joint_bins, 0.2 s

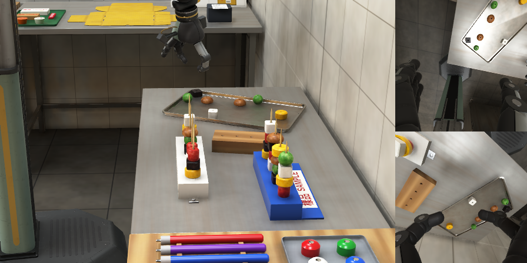R joints 90 85 -100 111 -68 3 -2, 439 -431 209, 14 20 -97, -47 88 11, 52, tips 0 -36 132, 23 102 129, 0 34 133, -23 101 131. L joints 126 1 -110 92 -70 36 -89, 483 -54 404, 0 0 -100, 0 -100 0, 126, tips 0 76 145, 23 -74 147, 0 -74 147, -23 -74 147. Torso joints 850. Base. Camera 111 -2166 717, 18 91 -37, 98 -19 0

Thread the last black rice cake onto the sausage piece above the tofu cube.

141 116 105 144 146 114 162 105 128 128 128 128 128 128 128 128 128 128 128 128 128 128 128 128 128 128 128 255 128 128 128 128 128 128 128 128 128 128 128 128 128 128 128 128
